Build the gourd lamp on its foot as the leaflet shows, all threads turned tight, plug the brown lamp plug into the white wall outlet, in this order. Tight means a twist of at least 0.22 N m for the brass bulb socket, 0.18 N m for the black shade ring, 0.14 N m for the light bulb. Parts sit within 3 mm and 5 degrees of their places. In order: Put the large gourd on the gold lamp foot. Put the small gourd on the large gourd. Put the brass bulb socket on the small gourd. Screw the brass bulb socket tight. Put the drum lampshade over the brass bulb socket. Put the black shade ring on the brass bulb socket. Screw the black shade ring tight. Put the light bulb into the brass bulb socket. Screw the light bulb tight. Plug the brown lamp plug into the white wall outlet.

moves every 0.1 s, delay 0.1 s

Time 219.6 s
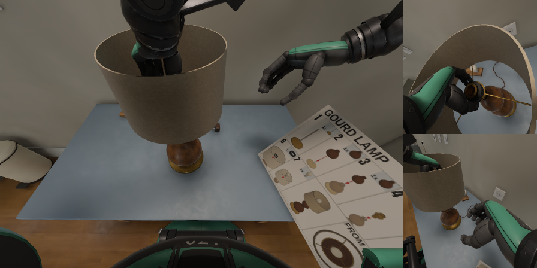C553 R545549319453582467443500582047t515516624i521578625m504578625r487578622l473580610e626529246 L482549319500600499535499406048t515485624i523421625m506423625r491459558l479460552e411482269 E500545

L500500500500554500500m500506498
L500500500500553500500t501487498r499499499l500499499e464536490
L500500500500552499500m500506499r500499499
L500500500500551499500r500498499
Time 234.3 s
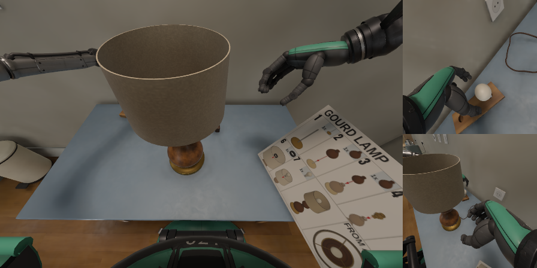C553 R545549319453582467442500582047t515516624i521578625m504578625r487578622l473580610e626530246 L438598378501600499463499407077t515499625i524407626m507407625r490460566l479461560e397525282 E500545

L500505500
hold
L500500499
hold
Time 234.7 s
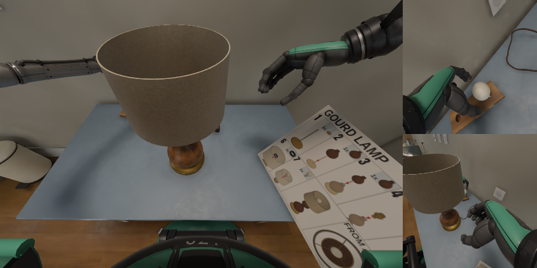C553 R545549319453582467442500582047t515516624i521578625m504578625r487578622l473580610e626530246 L438602379501600499465499406077t515499625i524407626m507407625r490460566l479461560e398526283 E500545

L500500500t500499500i500502500m500503500
L501502500t500496500i500504500m500505500
L502505501m500505500
L504511501501499501500t500496500i500504500m500505500
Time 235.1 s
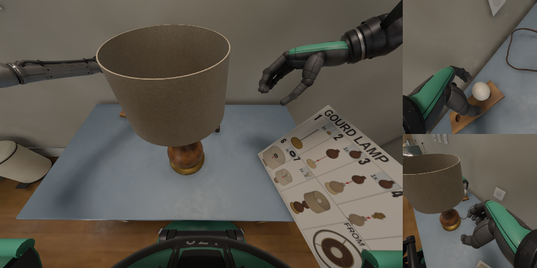C553 R545549319453582467442500582047t515516624i521578625m504578625r487578622l473580610e626530246 L438602378501600499465499406073t515498625i524409626m507409625r490460566l479461560e398526283 E500545

L505515502t500496500i500504500m500505500
L505518502i500504500m500505500
L504519502501499500500t500497500i500504500m500505500
L503519501t500496500i500504500m500505500
